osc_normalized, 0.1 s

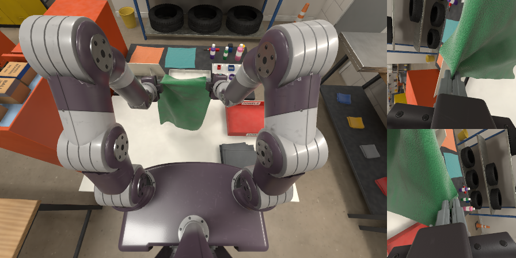R 519 -73 486, 80 26 -53, 57 -8 82, 7. L 508 165 486, 83 -5 -55, -55 -6 -83, 5. Base. Head 0 63. Camera 6 1 1017, 45 0 -89, 0 -100 0

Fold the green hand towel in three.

[-0.022, 0.014, -0.011, 0.024, 0.015, 0.045, 0.86, -0.021, 0.019, -0.010, 0.022, 0.018, 0.008, 1.00, 0.000, 0.000, 0.000, 0.000, 0.000]
